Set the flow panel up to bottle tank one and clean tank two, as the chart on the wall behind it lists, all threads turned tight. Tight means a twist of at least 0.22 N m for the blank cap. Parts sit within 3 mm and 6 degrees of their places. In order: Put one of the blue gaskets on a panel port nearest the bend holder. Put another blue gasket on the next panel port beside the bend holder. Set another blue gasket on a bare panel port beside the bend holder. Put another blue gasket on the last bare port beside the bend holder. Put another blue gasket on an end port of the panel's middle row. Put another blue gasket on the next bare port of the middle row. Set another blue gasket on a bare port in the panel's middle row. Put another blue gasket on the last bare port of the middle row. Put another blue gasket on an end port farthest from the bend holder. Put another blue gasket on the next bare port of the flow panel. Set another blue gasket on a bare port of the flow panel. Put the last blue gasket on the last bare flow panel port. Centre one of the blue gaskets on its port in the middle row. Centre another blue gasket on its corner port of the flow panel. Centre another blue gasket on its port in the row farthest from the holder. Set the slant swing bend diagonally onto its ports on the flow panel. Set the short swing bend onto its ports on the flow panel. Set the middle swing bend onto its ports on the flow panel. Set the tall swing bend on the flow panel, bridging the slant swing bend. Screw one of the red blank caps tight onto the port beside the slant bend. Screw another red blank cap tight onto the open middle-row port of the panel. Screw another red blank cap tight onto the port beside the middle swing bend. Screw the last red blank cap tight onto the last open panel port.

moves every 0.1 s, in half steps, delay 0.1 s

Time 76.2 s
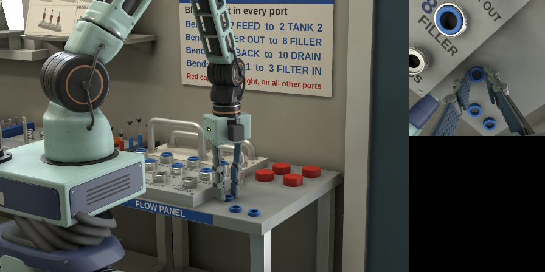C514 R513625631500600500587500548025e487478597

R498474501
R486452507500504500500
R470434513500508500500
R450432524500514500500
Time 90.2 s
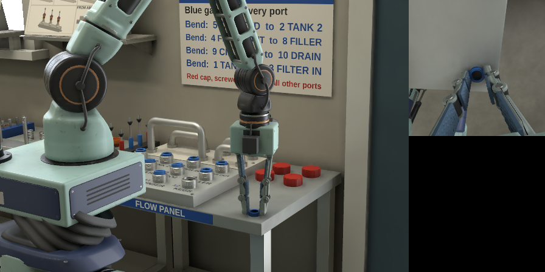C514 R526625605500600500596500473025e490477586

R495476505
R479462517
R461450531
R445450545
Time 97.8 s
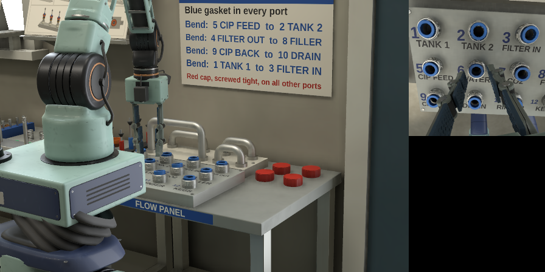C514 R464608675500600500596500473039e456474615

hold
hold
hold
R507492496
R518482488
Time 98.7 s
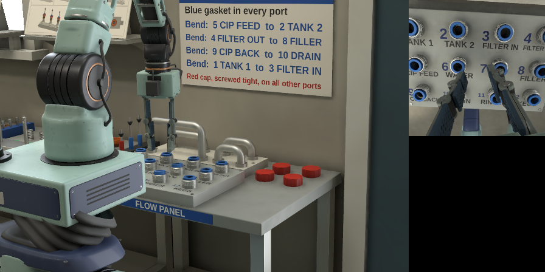C514 R476604667500600501596500473039e460471608

R545518471
R522518487
R505514495
hold
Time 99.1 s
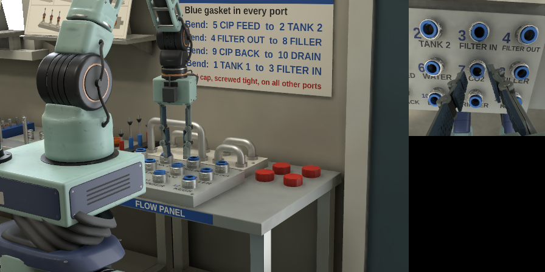C514 R482608663500600500596500473039e463471608

hold
hold
R500510500
R500520500
R500522500
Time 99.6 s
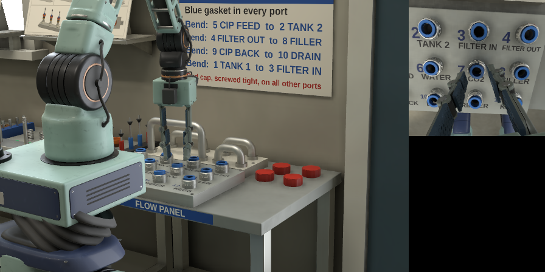C514 R482609662500600500596500473039e463472609

R500518500
R500512500
hold
hold
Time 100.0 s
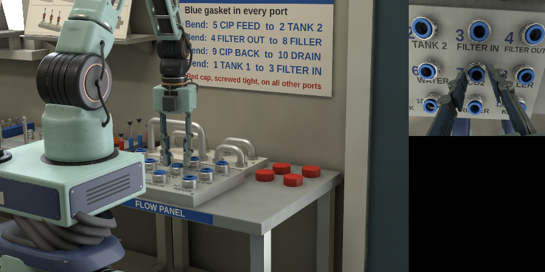C514 R482613663500600500596500473039e464474611

R500500500500500500487
hold
hold
hold
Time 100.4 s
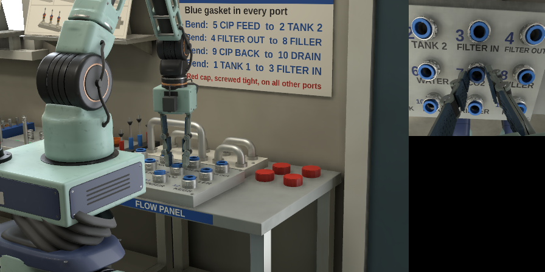C514 R482613663500600500596500473026e464474611

hold
R499500502
hold
R499500502
R500500500500500500510
hold
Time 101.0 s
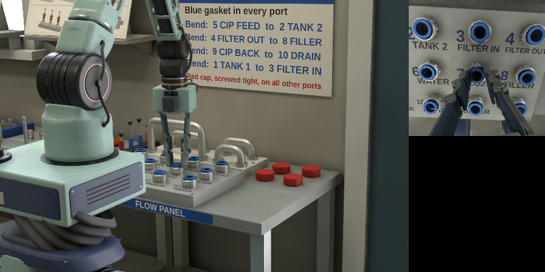C514 R482613663500600500596500473026e464474611

hold
hold
R500498500
R501492498
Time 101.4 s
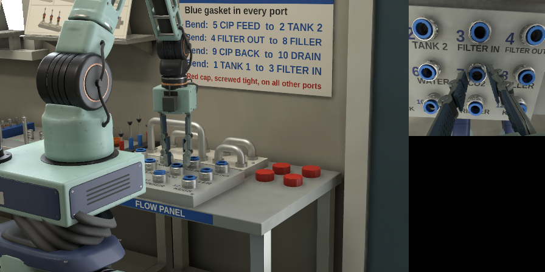C514 R482613663500600500596500473036e464474611

R501484498
R501478498
R500478500
R500486500
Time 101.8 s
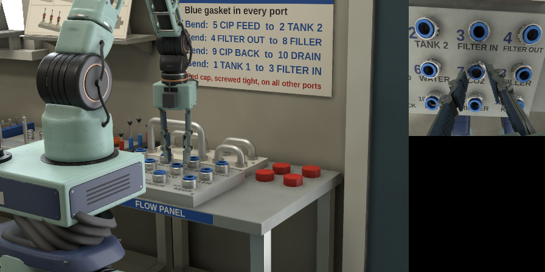C514 R482609662500600500596500473036e463472609

hold
hold
R493488502
R481474503
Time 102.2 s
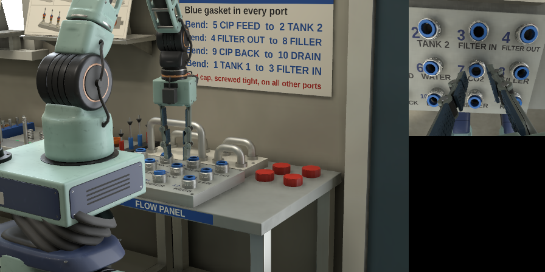C514 R482608663500600500596500473036e463471608

R450466510
R421468516
R406478521
R399488521
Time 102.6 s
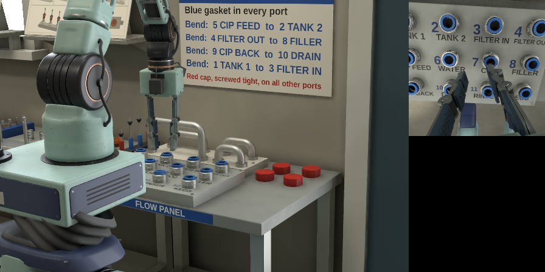C514 R469601665500600500596500473036e454468605

R395498522
R391506523
R399518521
R412530518
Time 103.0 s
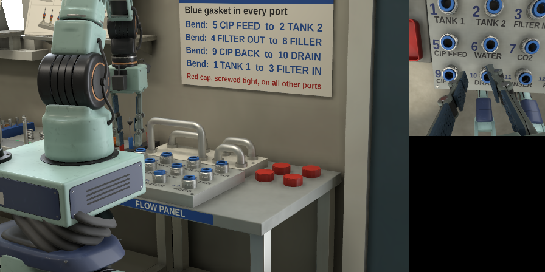C514 R445601670500600500596500473036e446469610

R446534510
R476530504
R495518503
hold
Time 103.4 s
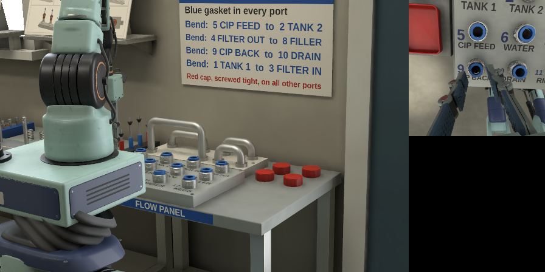C514 R435607672500600500596500473036e444472615

hold
hold
R500510500
R500520500
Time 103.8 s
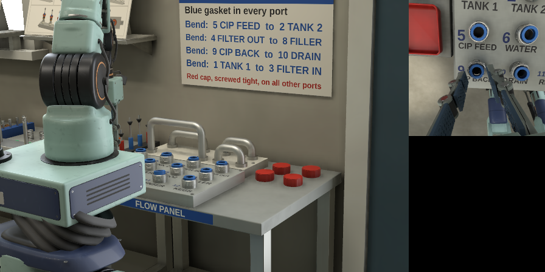C514 R435608673500600500596500473036e444472616

R500522500
R501518498
R501510498
R500506500
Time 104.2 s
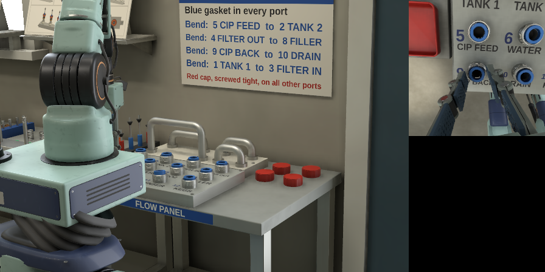C514 R435613672500600500596500473036e444474618

hold
hold
R500498500500500500489
hold
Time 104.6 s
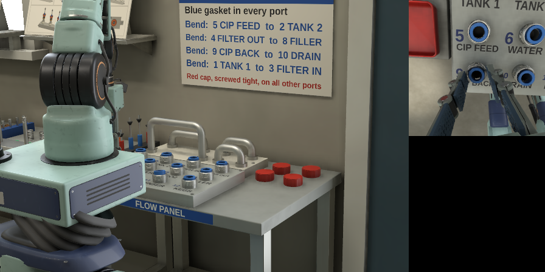C514 R435613672500600500596500473036e444474618

R500500500
hold
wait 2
R501500502
hold
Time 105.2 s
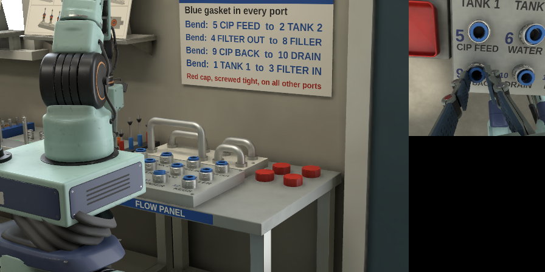C514 R435613673500600500596500473027e444474618

R501500502500500500508
hold
hold
hold
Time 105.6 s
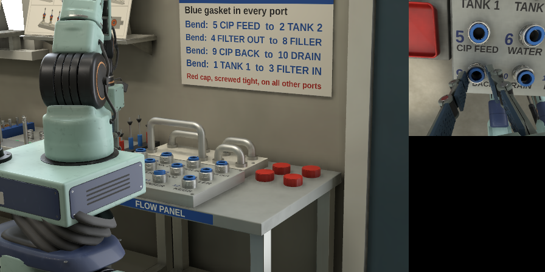C514 R436613673500600500596500473035e444474619

hold
R499494498
R499484498
R499478498500500500503
R501476498
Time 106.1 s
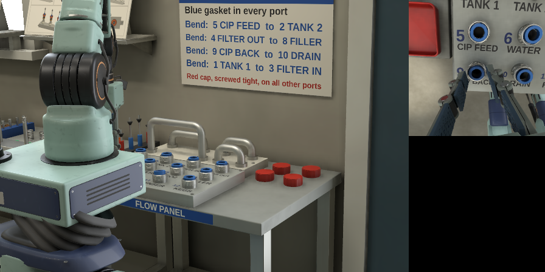C514 R435611673500600500596500473036e444473617

R501484498
hold
hold
hold
hold
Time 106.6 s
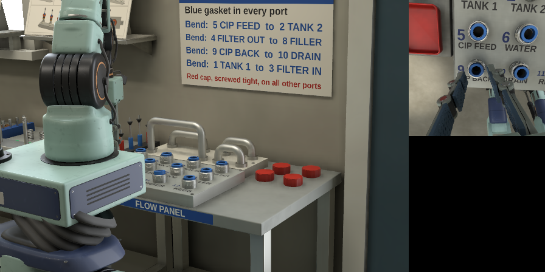C514 R435608672500600500596500473038e444472615

hold
R505492495
R517484490
R540480475
R560484460
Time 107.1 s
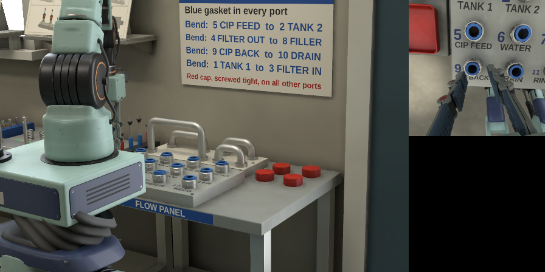C514 R440605670500600500596500473038e445470611

R569496452
R566510455
R545518472
R521520485
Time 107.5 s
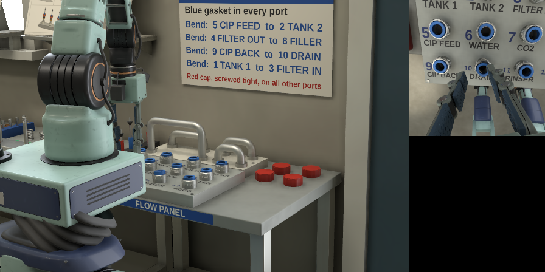C514 R452606661500600501596501473038e449467606

R505514495
hold
hold
R500510500
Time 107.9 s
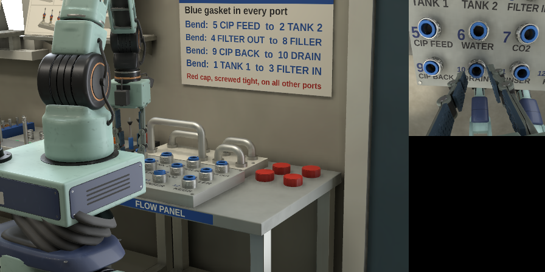C514 R453608660500600500596500473038e451468607

R500520500
R500522500
R500518500
R500512500
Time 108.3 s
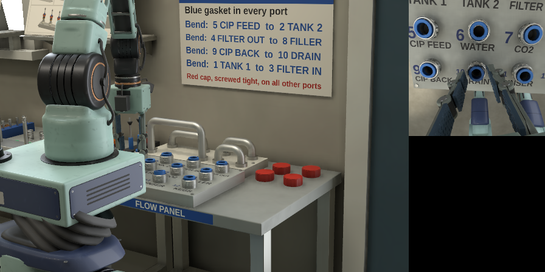C514 R454612660500600500596500473038e451469609

R500506500
hold
R500500500500500500487
hold
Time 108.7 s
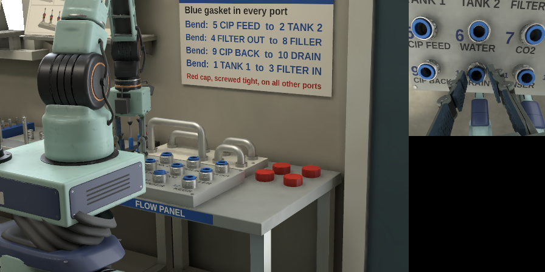C514 R454613660500600500596500473038e451470611

hold
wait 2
R501500502
hold
hold
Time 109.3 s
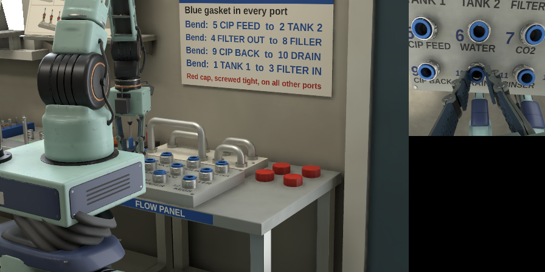C514 R454613660500600500596500473027e451470611

R499500502500500500508
hold
hold
hold
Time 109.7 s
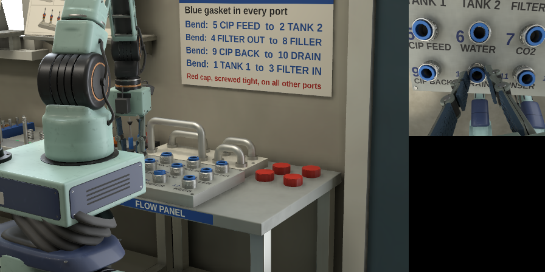C514 R454613661500600500596500473035e451470611

R500498500
R501492498
R499484496
R499478496500500500503
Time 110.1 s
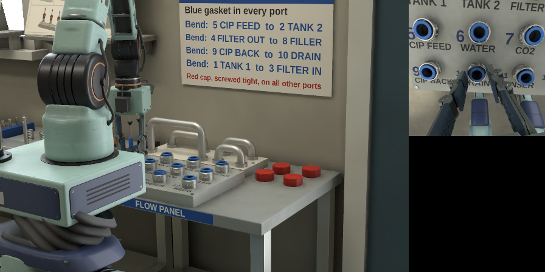C514 R454611660500600500596500473035e451469609

R500478500
R500486500
hold
R500500500
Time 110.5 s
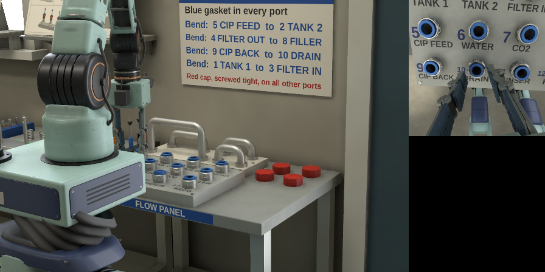C514 R453608660500600500596500473038e451468607

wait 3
R507490496
R517482490
R538480473
R558486460
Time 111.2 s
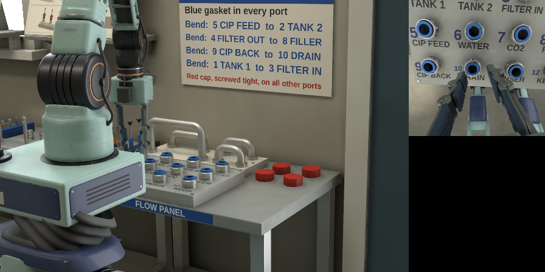C514 R458605657500600500596500473038e451466603

R570498454
R568508456
R545516471
R521520485
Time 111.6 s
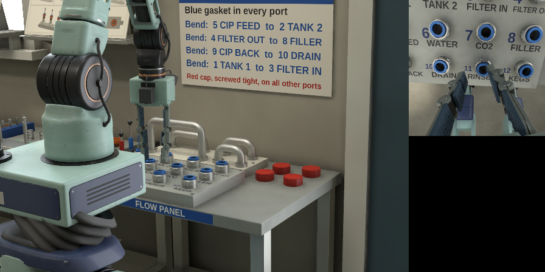C514 R471606648499600500596501473038e456465598

R505514495
hold
R500500500
hold
R500502500
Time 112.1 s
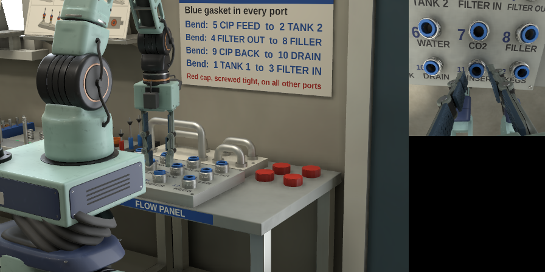C514 R472608648500600500596500473038e457466600

R500510500
R500520500
R500522500
R500518500
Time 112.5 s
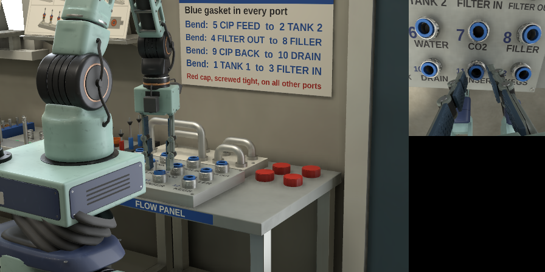C514 R472611648500600500596500473038e458467602

R500510500
R500506500
hold
hold
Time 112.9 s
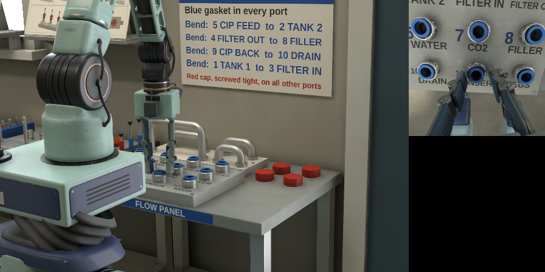C514 R472613648500600500596500473038e458468604

R500500500500500500487
hold
hold
hold
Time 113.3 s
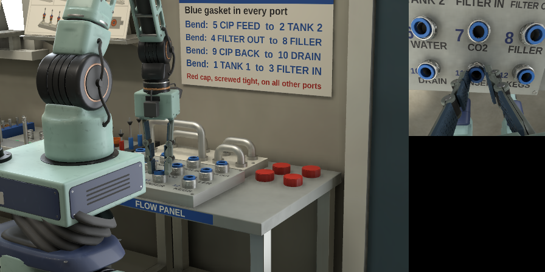C514 R472613648500600500596500473026e458468604

R500500500
R499500502
R499500504
hold
R502500501500500500510
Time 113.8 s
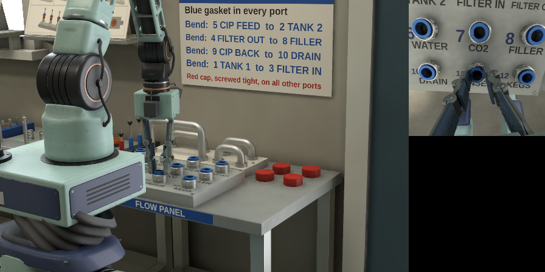C514 R472613648500600500596500473026e458468604

hold
R500500500
hold
hold
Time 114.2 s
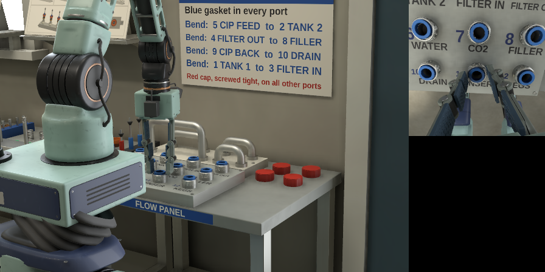C514 R472613648500600500596500473036e459468604

R501492498
R501484498
R501478498
R501476498500500500503
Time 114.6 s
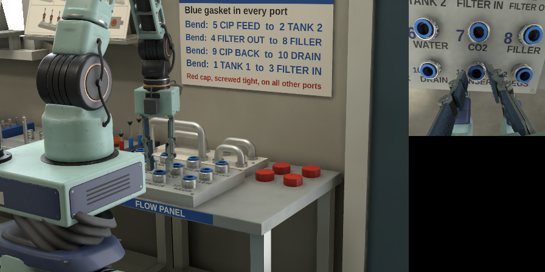C514 R472611648500600500596500473036e458467602

R500484500500500500503
hold
hold
hold
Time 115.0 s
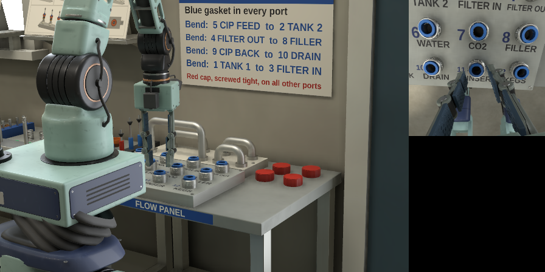C514 R472608648500600500596500473039e457466600

hold
R500488506500500500505
R504474518500498500500
R508460539500490500500
R512454563500478500500
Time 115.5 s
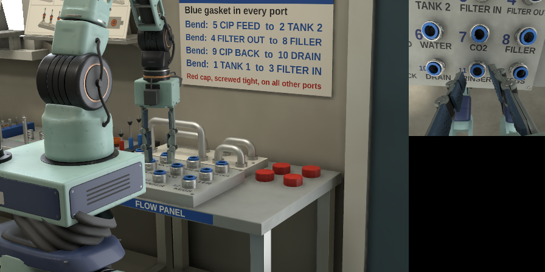C514 R472604650500600500597500474044e456465598

R515452583500466500500
R517456593500458500500
R518462596500454500500
R518468598500454500500
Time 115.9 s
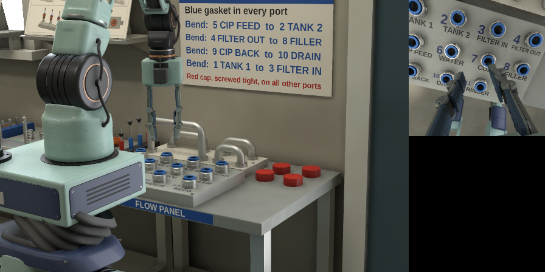C514 R476595666500600500600500497044e458467602

R518472598500456500500
R519476602502454501500
R519480602502454501500e537548555
R519486600502456501500
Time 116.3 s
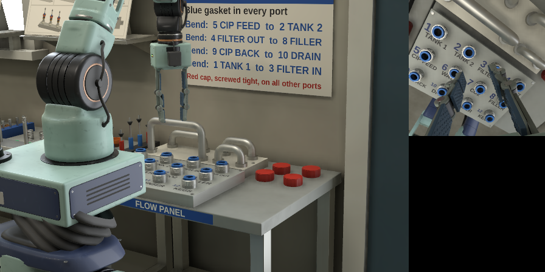C514 R480588688500600499595500532044e464475614

R520494603502454501500
R519504606502454499500
R518520604502454499500
R518534596504456499500
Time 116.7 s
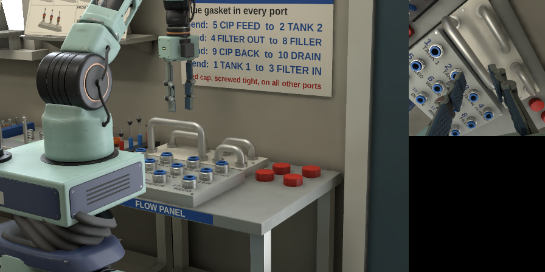C514 R484587710500600499578501563044e471490629

R515554576504464501500
R509568552502472501500
R505560528502484499500
R501538513
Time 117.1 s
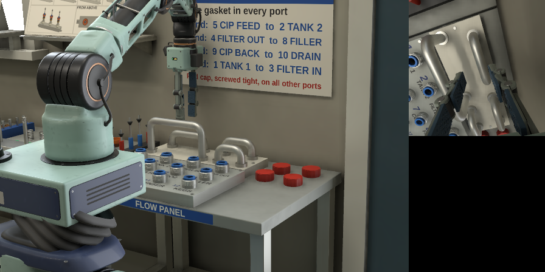C514 R487600727499600498556502583044e472514644

R501516502
hold
hold
hold
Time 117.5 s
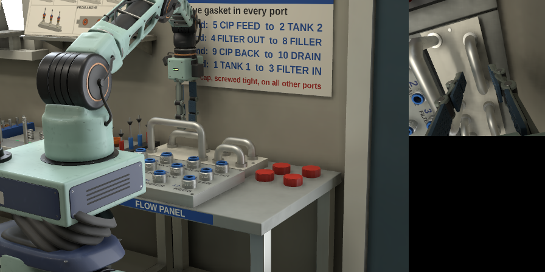C514 R487603728500600500555500583044e472514644

R500510500
R500522500
R500528500
R500528500
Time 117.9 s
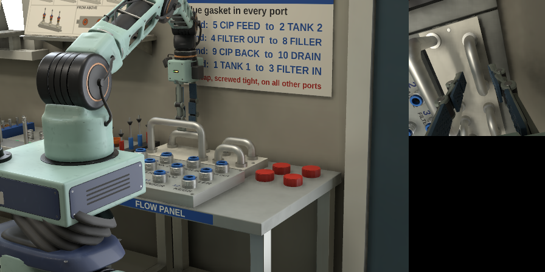C514 R487606728500600500556500583044e473515644

R500526500
R500522500
R500512500
R500504500
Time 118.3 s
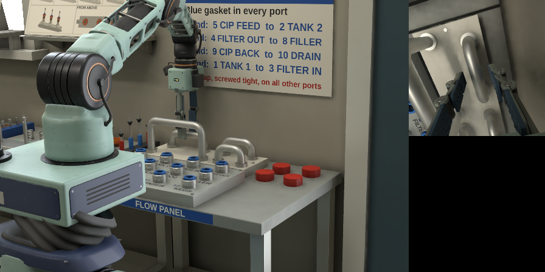C514 R487611728500600500556500583044e473517645

hold
R500500500500500500460
R500500500500500500460
R500500500500500500460
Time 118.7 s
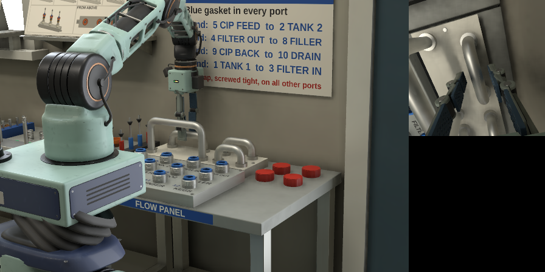C514 R487611728500600500556500583033e473517645

R500500500500500500467
hold
hold
R500498500
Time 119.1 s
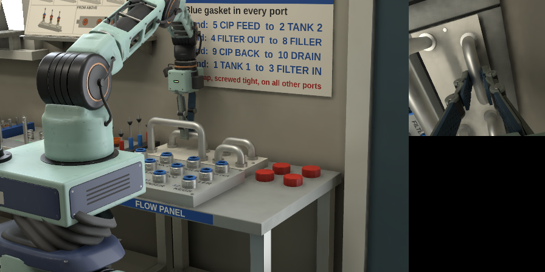C514 R487611728500600500556500583019e473517645

R500486500
R500466500
R500434500500498500500
R499410496500492500500
R492396490500484500500
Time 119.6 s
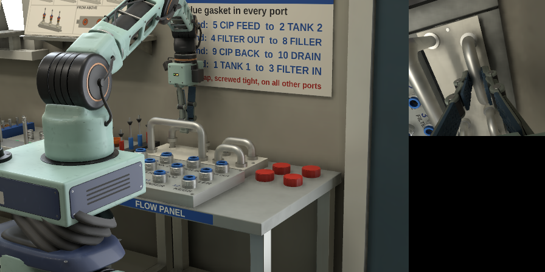C514 R487604728500600500555500583019e473514644

R486396482500476500500
R476404467500472500500
R465414452500470500500
R454440432500470500500
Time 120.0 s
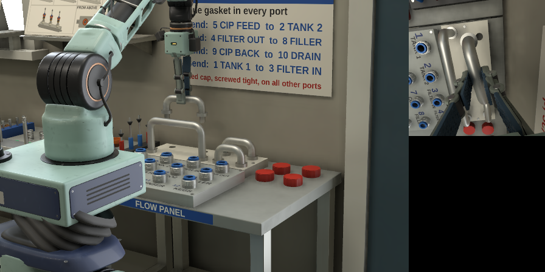C514 R483580722500600501538499593019e471496634

R446470422498470501500
R442502414498468501500
R443524419498468501500
R446544422498470499500
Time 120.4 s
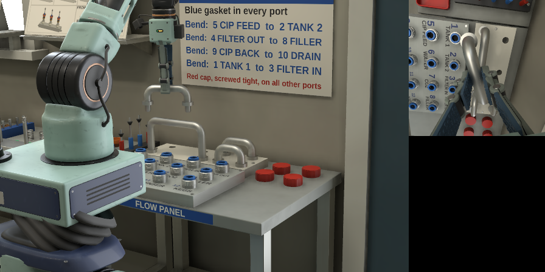C514 R471576705500600501515499599019e468480619

R450558429498472499500
R458568439499474502500
R469570453499478502500
R482556473
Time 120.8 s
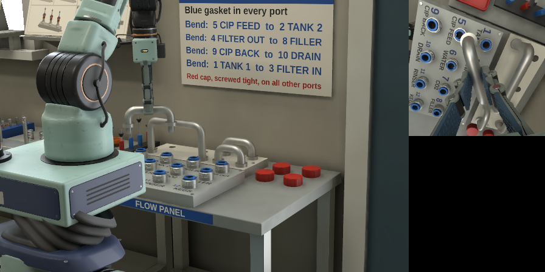C514 R462588692501600501496499600019e467476614

R490538489498496501500
R497516497
R500504500500500500500
hold
